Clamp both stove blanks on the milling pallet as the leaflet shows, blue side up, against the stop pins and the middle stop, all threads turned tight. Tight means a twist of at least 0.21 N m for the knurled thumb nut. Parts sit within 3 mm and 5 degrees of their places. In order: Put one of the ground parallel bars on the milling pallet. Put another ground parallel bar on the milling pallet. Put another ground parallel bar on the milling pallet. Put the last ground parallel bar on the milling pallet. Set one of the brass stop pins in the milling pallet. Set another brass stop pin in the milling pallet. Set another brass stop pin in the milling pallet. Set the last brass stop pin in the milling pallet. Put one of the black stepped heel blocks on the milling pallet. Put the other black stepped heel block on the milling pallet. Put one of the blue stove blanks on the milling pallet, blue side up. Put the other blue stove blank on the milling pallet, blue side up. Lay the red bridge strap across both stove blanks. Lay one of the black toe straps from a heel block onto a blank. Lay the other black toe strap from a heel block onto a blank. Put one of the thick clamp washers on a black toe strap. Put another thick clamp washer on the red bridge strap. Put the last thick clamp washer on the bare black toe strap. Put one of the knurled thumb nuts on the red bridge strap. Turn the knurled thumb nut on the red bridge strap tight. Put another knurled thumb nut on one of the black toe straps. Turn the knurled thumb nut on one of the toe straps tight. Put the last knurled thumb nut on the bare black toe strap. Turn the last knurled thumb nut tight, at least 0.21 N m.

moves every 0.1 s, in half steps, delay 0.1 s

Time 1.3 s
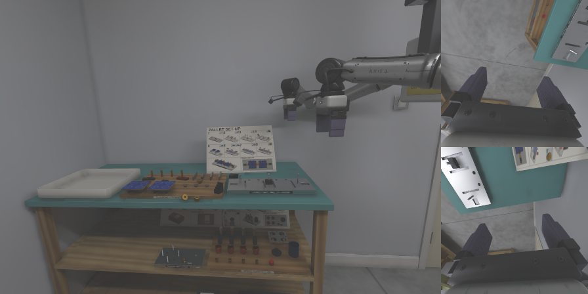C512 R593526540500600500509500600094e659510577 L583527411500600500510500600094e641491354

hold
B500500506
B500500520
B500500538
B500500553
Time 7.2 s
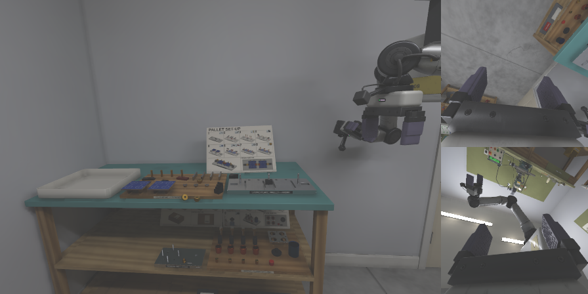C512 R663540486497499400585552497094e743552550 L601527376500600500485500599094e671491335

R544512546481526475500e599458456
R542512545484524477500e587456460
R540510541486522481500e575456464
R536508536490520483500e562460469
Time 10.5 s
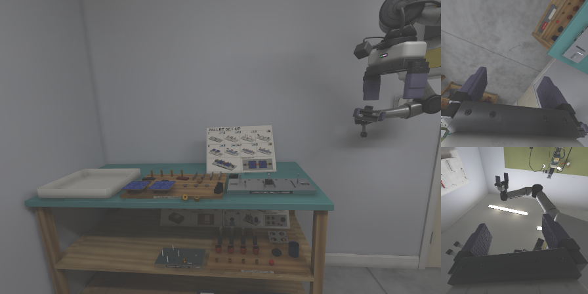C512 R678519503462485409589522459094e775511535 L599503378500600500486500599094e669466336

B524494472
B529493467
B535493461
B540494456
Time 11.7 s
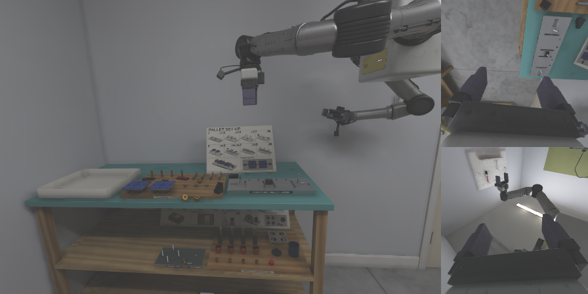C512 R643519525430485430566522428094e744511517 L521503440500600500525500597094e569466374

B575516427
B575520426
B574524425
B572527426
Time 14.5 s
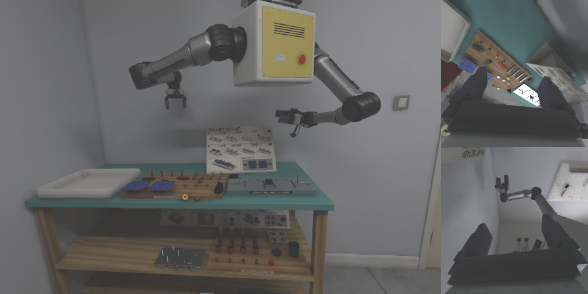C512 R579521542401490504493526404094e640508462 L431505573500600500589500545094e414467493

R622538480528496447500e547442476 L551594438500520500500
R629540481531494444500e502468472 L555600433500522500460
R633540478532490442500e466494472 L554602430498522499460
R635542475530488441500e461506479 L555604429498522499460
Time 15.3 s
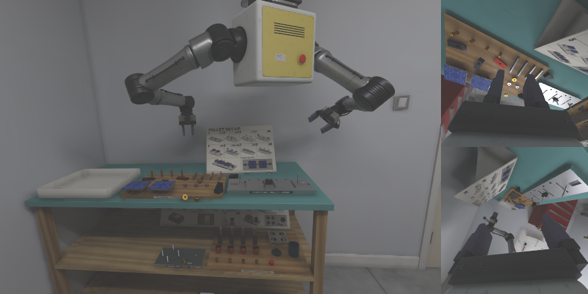C512 R630536533421562503537551423094e645497454 L452545546500600500598500518033e416483475

R639538476519472440500e513488499 L556602431500522500500
R641538477516472441500e503500502 L555602433500522500500
R645538477514470440500e500508507 L555602433501522498500
R640536478510468442500e492520509 L548598439500520500500
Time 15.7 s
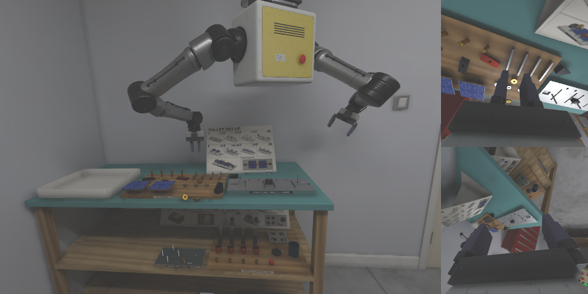C512 R659543528452588502569539439094e648494454 L463566532500600500600500502024e420492469

R633534478506470444500e488526514 L534590453500514500500
R620528482505472450500e486530517 L523580472500508500500
R589522485501478462500e486528514 L509564487500504500500
R560516490499486473500e492518509 L503550495
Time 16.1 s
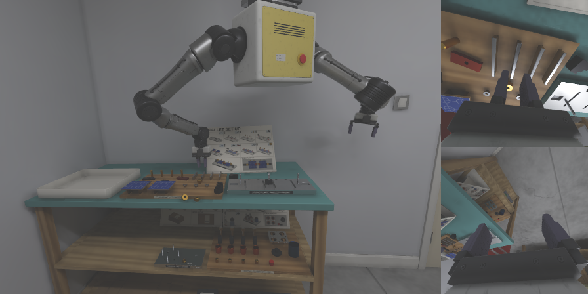C512 R686550524488599501590511458094e646499456 L471585522500600500600500491024e425500467

R529510496500494486500 L500526500
hold
L500500500
hold
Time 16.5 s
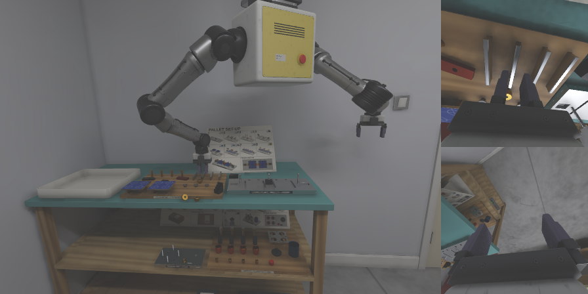C512 R695552523500600500593500464094e646501457 L472592521500600500600500490024e427503467

hold
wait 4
L498508513
L497518522
L497526519
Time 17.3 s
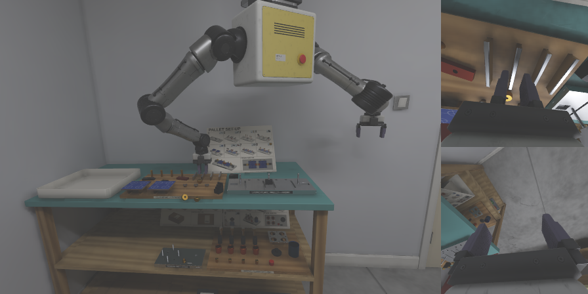C512 R694552523500600500593500464094e645501457 L471593523500600500600500490024e428503468

L498528506500502500476
L500520500
L500510500
hold
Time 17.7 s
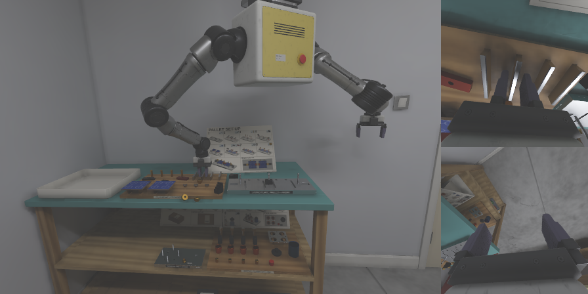C512 R694552523500600500593500464094e645501457 L471597525500600500599500490023e430506470

hold
L500500500
hold
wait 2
L500482500
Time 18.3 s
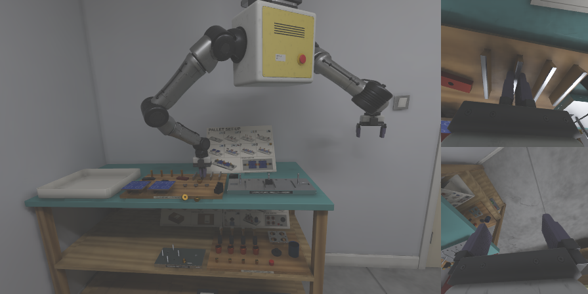C512 R694552523500600500593500464094e645501457 L471598525500600500599500490007e430506470

L503458499
L508428496
L521412487e473466487
L554424466e487484487
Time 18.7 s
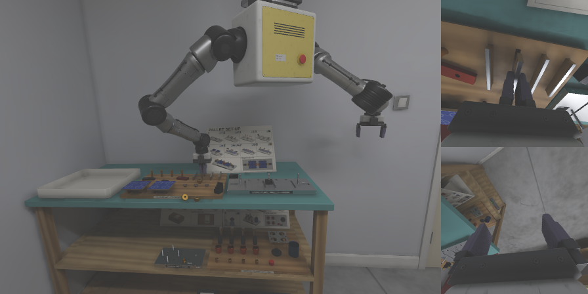C512 R694552523500600500593500464094e645501457 L472590524500600500599500490007e427503469

L587450450498498499500e508510488
L610476434e528534487
L612486433e538546490
L613492432e547552491
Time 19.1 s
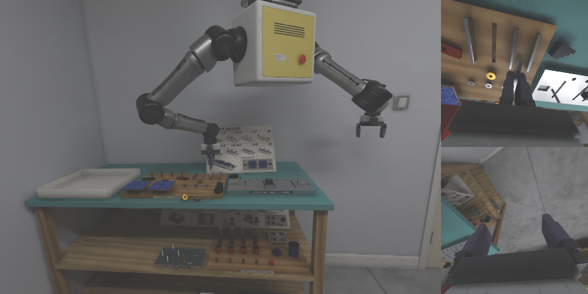C512 R694552523500600500593500464094e645501457 L487578515500600500600500491007e428503466

L615494433e554556491
L612492433e562558491
L610494434500498500500e567558490
L595506441e564550490
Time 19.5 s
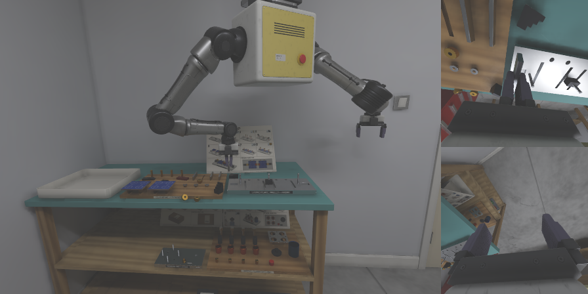C512 R694552523500600500593500464094e645501457 L510577501500600500600500491007e439515464

L577520453
L544532474
L517534490
L501524498
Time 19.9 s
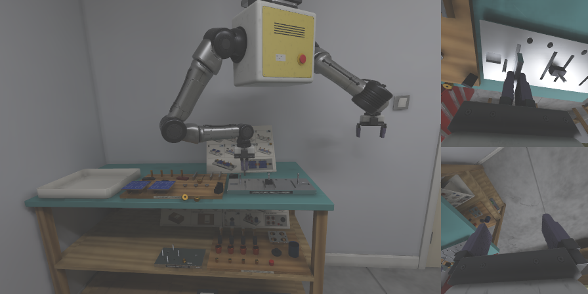C512 R694552523500600500593500464094e645501457 L526580491500600500600500491007e450523462

hold
hold
hold
hold
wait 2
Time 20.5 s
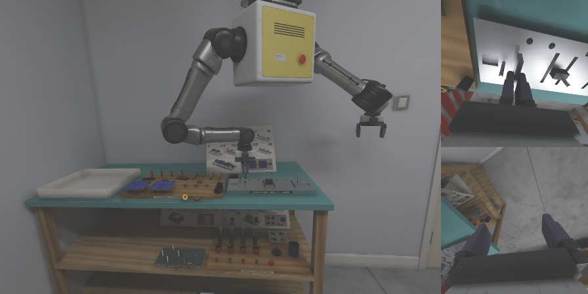C512 R694552523500600500593500464094e645501457 L526583491500600500600500491007e451524461

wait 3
L498500499
hold
L498502499500502500500
L500504500
L500508500
L500510500
